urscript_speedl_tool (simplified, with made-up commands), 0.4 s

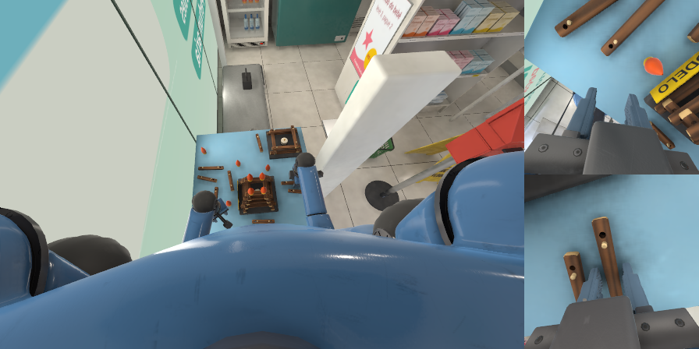R 174 845 342, 0 100 0, -3 0 100, 31. L -186 775 156, 0 100 0, 80 0 59, 42. Base. Camera 860, 0 91 42, 100 0 0

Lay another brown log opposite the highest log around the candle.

right: speedl(in_tool([0.001, 0.003, -0.003, 0.00, 0.00, 0.01]), a=5)
right: rq_move(255)
left: speedl(in_tool([0.000, 0.000, 0.000, 0.00, 0.00, 0.00]), a=5)
left: rq_move(141)
set_base([0.000, 0.000, 0.000])
